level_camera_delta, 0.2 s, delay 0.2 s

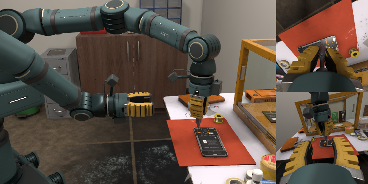R 25 324 694, 100 0 6, 6 1 -100, 46. L 177 356 695, 0 100 0, 52 0 85, 8. Camera 447, -1 38 92, 100 2 0

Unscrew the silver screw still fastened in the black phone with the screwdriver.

R500500500500500500499 L500504500500502500495
